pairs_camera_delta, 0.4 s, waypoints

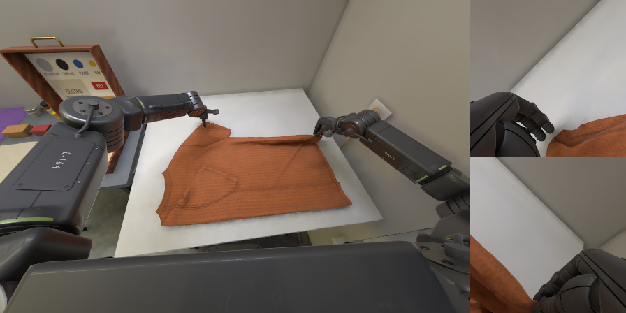R 353 -97 671, -1 48 88, -13 -87 47, 0, tips 13 35 106, 18 46 107, 3 42 106, -11 38 102, -23 39 92. L -142 -169 753, 0 55 83, 8 83 -55, 40, tips 12 -13 105, 18 -66 105, 3 -66 105, -11 -66 102, -23 -68 91. Base. Head -3 56. Camera 1354, 0 -55 -83

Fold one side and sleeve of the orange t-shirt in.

R: position x=+0 y=+0 z=+0 grip=+1 thumb thumb_x=+6 thumb_y=+45 thumb_z=-30 index index_x=-4 index_y=-28 index_z=-15 middle middle_x=+2 middle_y=-13 middle_z=-8 ring ring_x=+0 ring_y=+0 ring_z=+0 little little_x=+0 little_y=+1 little_z=+0 | L: position x=+0 y=+12 z=+15 rotation rx=+0.0 ry=-0.3 rz=-0.4 grip=+1 thumb thumb_x=-1 thumb_y=+0 thumb_z=+0 index index_x=+0 index_y=+0 index_z=+0 middle middle_x=+0 middle_y=+0 middle_z=+0 ring ring_x=+0 ring_y=+1 ring_z=+0 little little_x=+0 little_y=+0 little_z=+0 | base forward=+0 left=+0 turn_left=+0.0
